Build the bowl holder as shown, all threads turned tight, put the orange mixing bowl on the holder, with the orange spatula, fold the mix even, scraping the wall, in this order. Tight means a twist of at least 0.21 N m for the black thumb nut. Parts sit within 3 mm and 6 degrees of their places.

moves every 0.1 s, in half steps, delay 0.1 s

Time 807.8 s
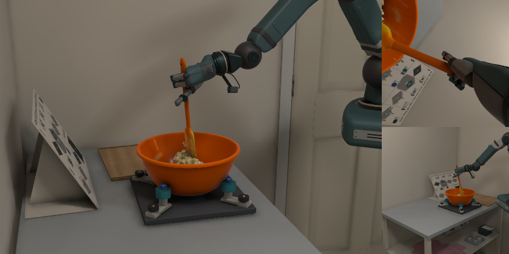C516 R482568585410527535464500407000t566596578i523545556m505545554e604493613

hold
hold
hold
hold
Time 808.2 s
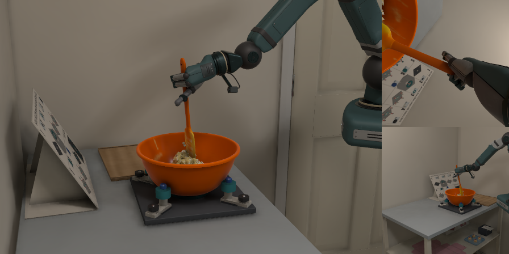C516 R482568585410527535464500407000t566596578i523545556m505545554e604493613

hold
hold
hold
hold
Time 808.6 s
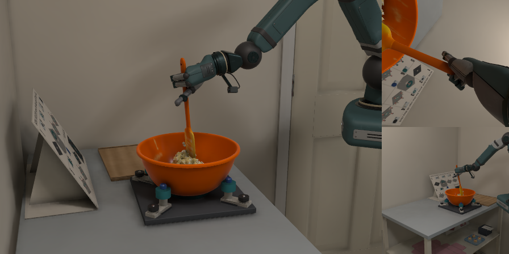C516 R482568585410527535464500407000t566596578i523545556m505545554e604493613

hold
hold
hold
hold
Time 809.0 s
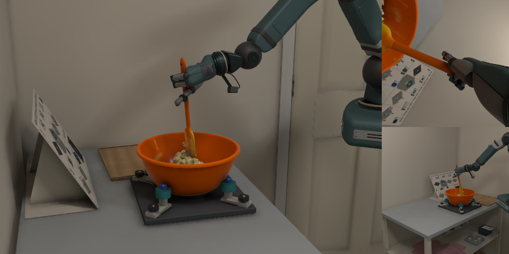C516 R482568585410527535464500407000t566596578i523545556m505545554e604493613

hold
hold
hold
hold
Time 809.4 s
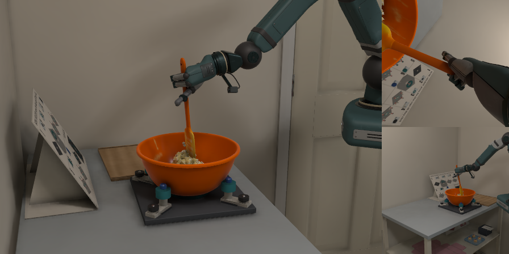C516 R482568585410527535464500407000t566596578i523545556m505545554e604493613

hold
hold
hold
hold
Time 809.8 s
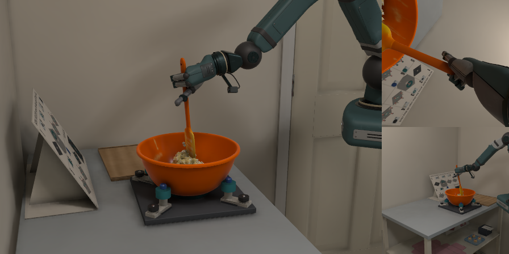C516 R482568585410527535464500407000t566596578i523545556m505545554e604493613

R457502487497502492500
R417508476494502487500
R413534479494502487500
R442556487496502490500
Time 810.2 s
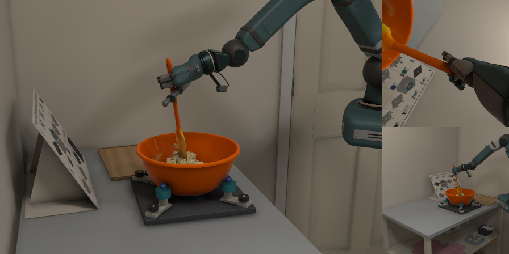C516 R472569582412532536462500407000t566596578i523545556m505545554e598497611

R475572497
R500578504
R538562516499500503500
R576532528499500506500
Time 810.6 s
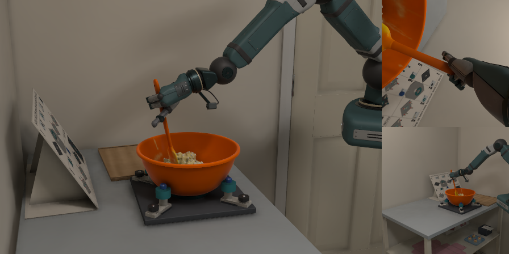C516 R468584582414536536461500408000t566596578i523545556m505545554e588505609

R597508534499500506500
R597502534
R591500533500502500500
R583498535
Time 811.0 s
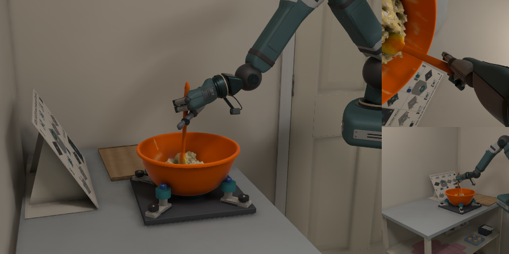C516 R486585588412532536461498408000t565595579i523546558m505545553e595499611

R551494555501508497500t498501500
R510494569500512496500t496502500
R462502541t497501500
R427506503t500499501
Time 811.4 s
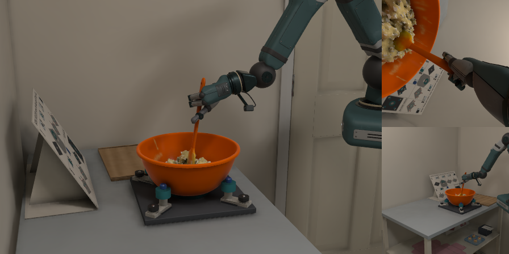C516 R493584599414532541456496410000t564597578i523547559m505545553e602494615

R412506480
R411500471
R421494457503496501500
R436492443501492502500
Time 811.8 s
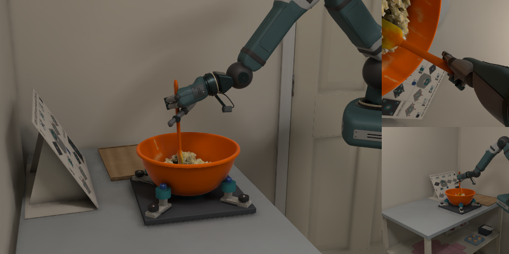C516 R476586594415534541456498410000t566595578i523546556m505545553e593500614

R471492426501488502500
R506494423499488503500
R548498456499490503500
R574502498
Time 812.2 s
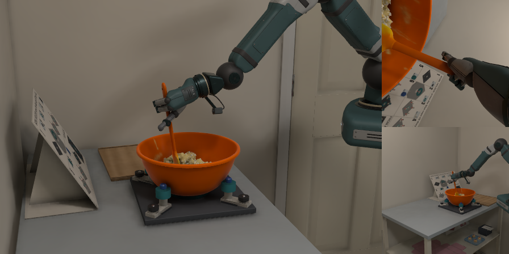C516 R472584580412534535463499407000t566595578i523545555m505545554e589504609

R588504523
R588502532
R581500539500502500500
R562498546499506498500
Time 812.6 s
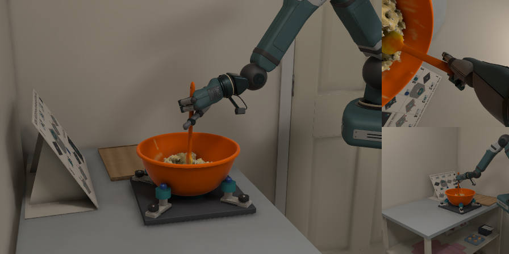C516 R490585585412532534463498407000t564595579i523546557m505545553e598497611

R520502547498508497500
R475508539500508496500
R439508512
R425498486
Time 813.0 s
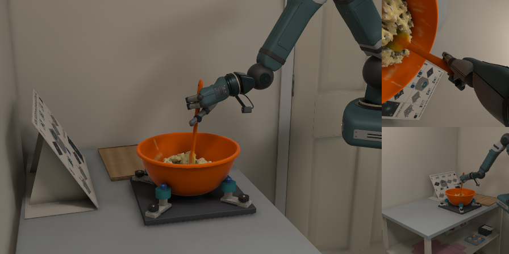C516 R491585593413532538459497409000t564596579i523546558m505545553e600495614

R443466477501498497500
R468434482499500498500
R491412496494502499500
R501414506492504498500
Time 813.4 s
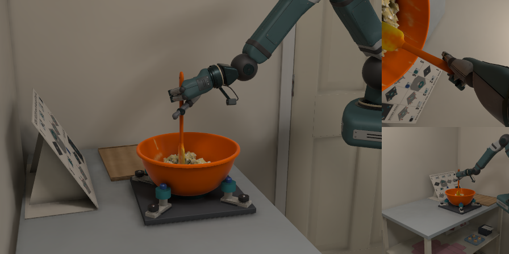C516 R481577590414534538459497409000t566595579i523546557m505545553e598496613

R503446505
hold
hold
R498500501
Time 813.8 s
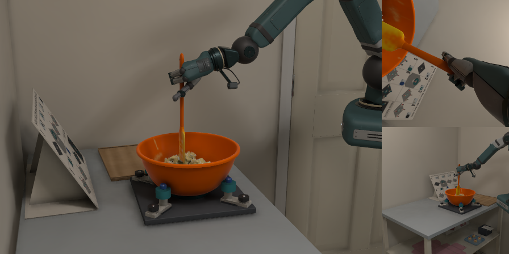C516 R481568591415536538457495410000t566595579i523546557m505545553e605492615

hold
hold
R500508507496502498500
R498516515491506494500
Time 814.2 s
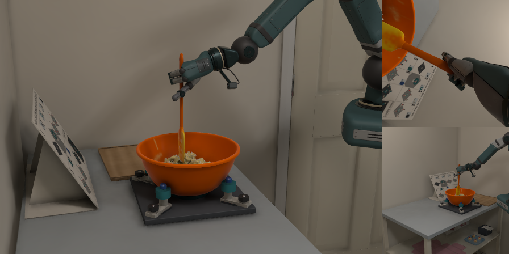C516 R481568591415536538457494410000t566595579i523546557m505545553e605492615

R497530530485510488500
R495542541482514486500
R495548548478516483500
R494550551478518483500
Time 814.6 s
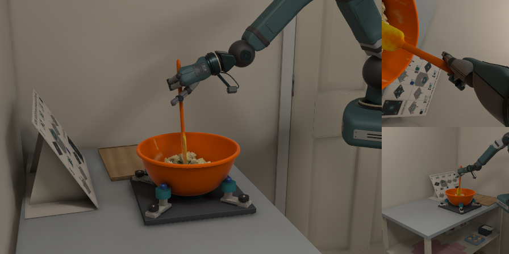C516 R481575598421547540449489415000t566595579i523546557m505545553e602494616

R494550551478520483500
R492550552478520483500
R494550546478520481500
R494548544480520479500
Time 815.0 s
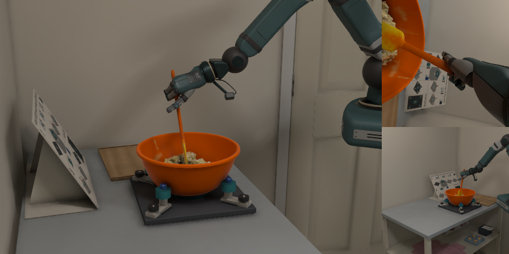C516 R480587608434563541436483425000t566595579i523546557m505545553e597496618

R497544540482518478500
R497542537483518477500
R496542535483518477500
R496544535482518476500
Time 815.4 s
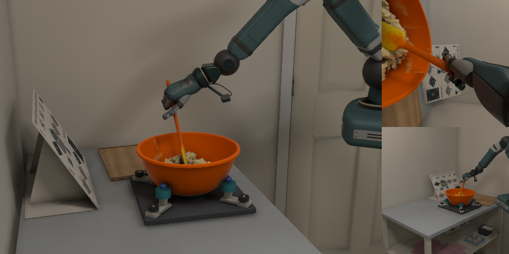C516 R479597616451577540424484437000t565596579i523546557m505545553e592500621

R496544535484520475500
R498542534485520476500
R497542533486518478500
R497540530487518480500
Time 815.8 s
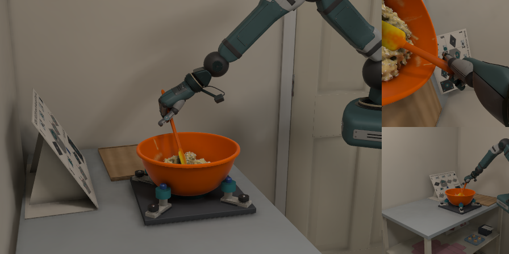C516 R479606623470589535414491450000t565596579i523546557m505545553e587504623

R499534524490514480500
R499526517494510483500
R501522513495508484500
R500518512497506488500
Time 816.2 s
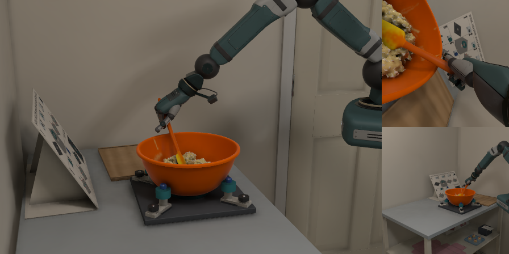C516 R479613627486594531408500460000t565596578i523546557m505545553e582508625

R501510509
R500504504501500497500
hold
hold
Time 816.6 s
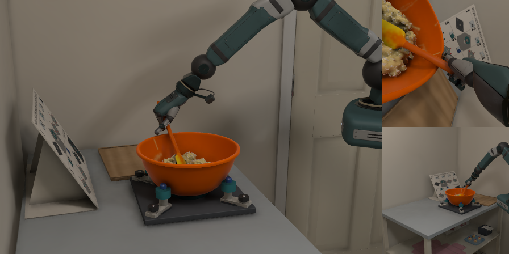C516 R480615628491595530408503462000t565596578i523546557m505545553e580510626

hold
hold
hold
hold
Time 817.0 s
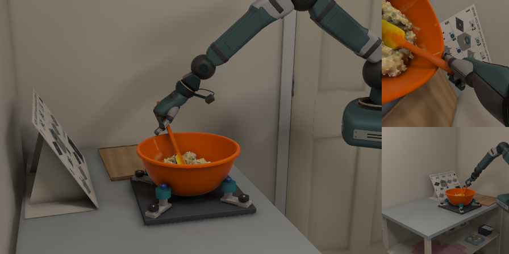C516 R480615628491595530408503462000t565596578i523546557m505545553e580510626

hold
hold
hold
hold
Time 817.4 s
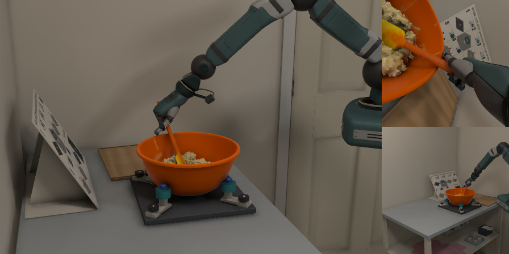C516 R480615628491595530408503462000t565596578i523546557m505545553e580510626

hold
hold
hold
hold
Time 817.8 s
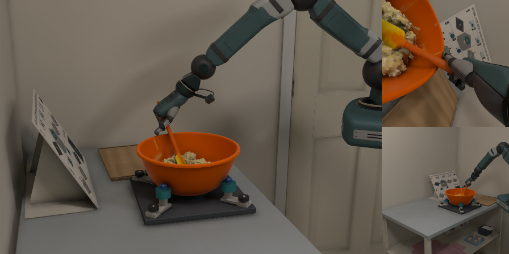C516 R480615628491595530408503462000t565596578i523546557m505545553e580510626

hold
hold
hold
hold
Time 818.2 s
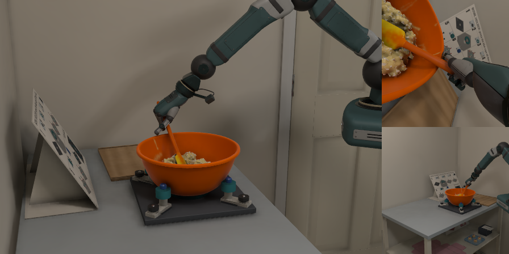C516 R480615628491595530408503462000t565596578i523546557m505545553e580510626

hold
hold
hold
hold
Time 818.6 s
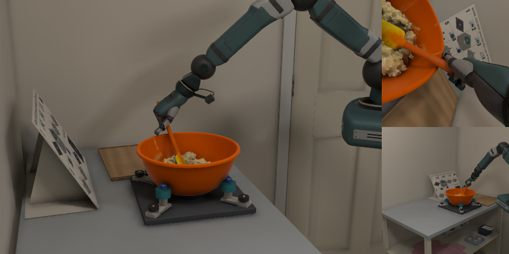C516 R480615628491595530408503462000t565596578i523546557m505545553e580510626

hold
hold
hold
hold
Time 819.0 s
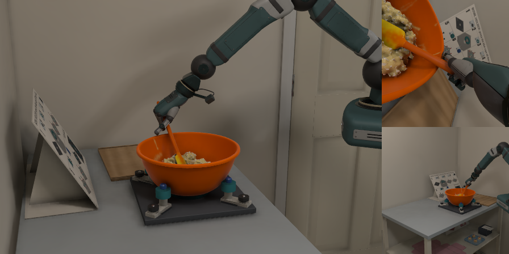C516 R480615628491595530408503462000t565596578i523546557m505545553e580510626

hold
hold
hold
hold
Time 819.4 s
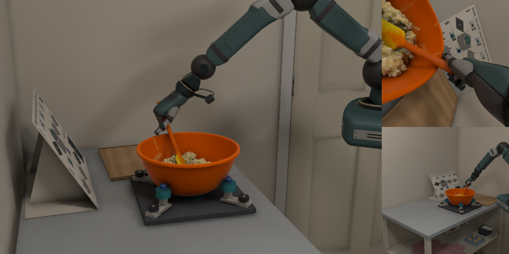C516 R480615628491595530408503462000t565596578i523546557m505545553e580510626

hold
hold
hold
hold
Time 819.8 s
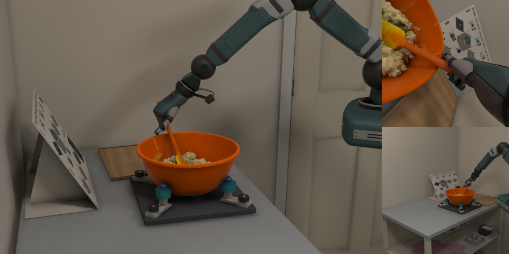C516 R480615628491595530408503462000t565596578i523546557m505545553e580510626

hold
hold
hold
hold
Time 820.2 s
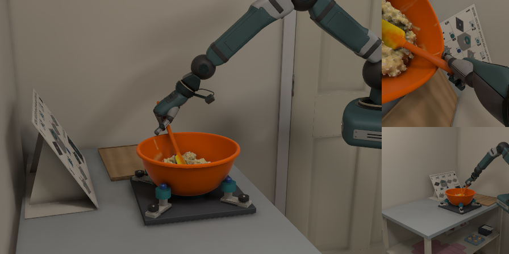C516 R480615628491595530408503462000t565596578i523546557m505545553e580510626

hold
hold
hold
hold
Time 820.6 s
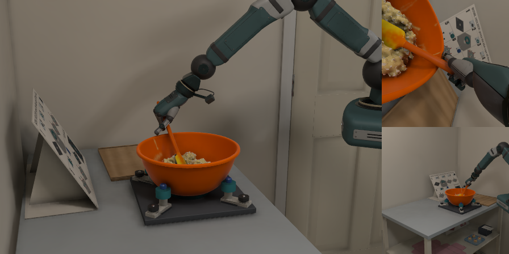C516 R480615628491595530408503462000t565596578i523546557m505545553e580510626

hold
Ri500501496m500502496
Ri499498505m500498507
Ri499504528m500503532
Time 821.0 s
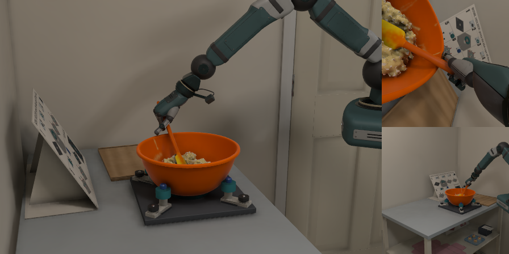C516 R480615628491595530408503462000t565596578i523545556m505544552e580510626

Ri500530546m500528555
Ri500534540m500537549
Ri501533522m500534528
Ri501515506m500518508
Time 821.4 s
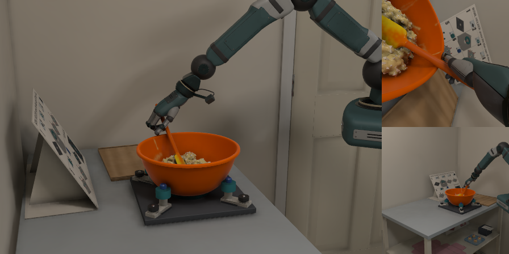C516 R480615628491595530408504462000t564595580i522570602m505569607e580510626

Ri501507501m500510502
Ri500502500
hold
hold
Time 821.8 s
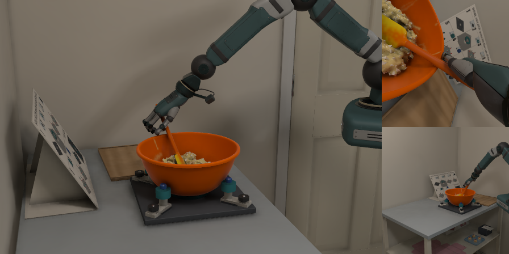C516 R480615628491595530408504462000t564595580i523580605m505583611e580510626

hold
hold
hold
hold
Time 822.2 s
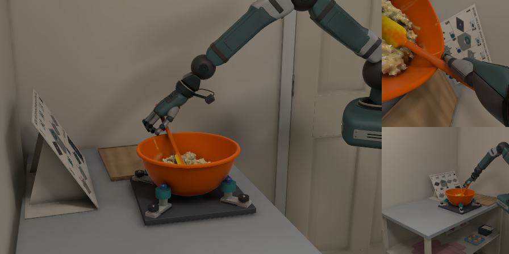C516 R480615628491595530408504462000t564595580i523580605m505584611e580510626

R495492496
R492482491
R492470486500498500500
R495460484
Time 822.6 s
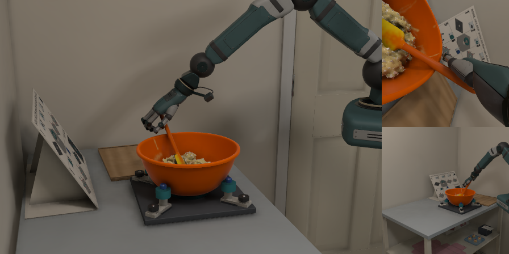C516 R479613627491595530408504461000t564595580i523580605m505584611e581510626

R500448481500496500500
R503442479
R506438480500496500500
R507440481
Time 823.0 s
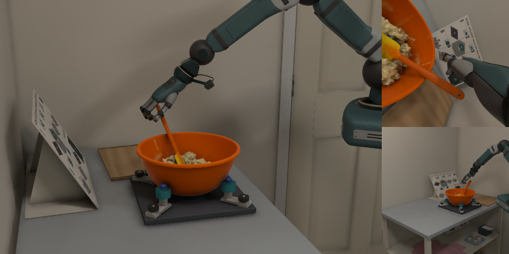C516 R479602623490595530409503459000t564595580i523580605m505584611e584506624

R507440481500496500500
R510440482
R524442485500498500500
R541444491
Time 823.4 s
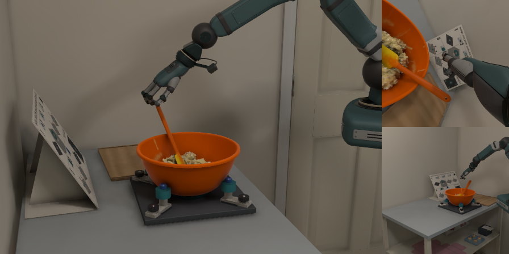C516 R480589620489595530410503457000t564595580i523580605m505584611e590501623

R557444497
R569446501
R575448503
R578450503
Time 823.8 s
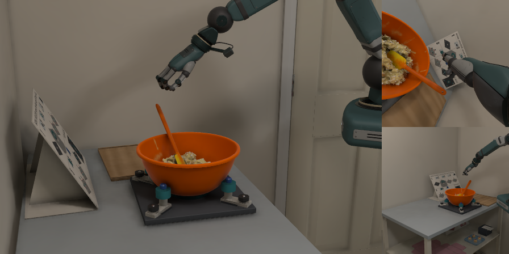C516 R493578619488595529410503456000t564595580i523580605m505584611e603493623

R573452504
R566458504
R546468502
R529480501501500497500
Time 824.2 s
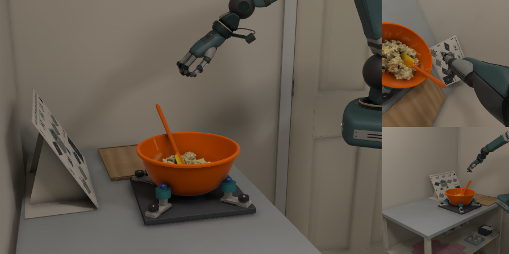C516 R507569619488595529410502456000t564595580i523580605m505584611e619486624

R513492501
hold
hold
R500500500500500500500
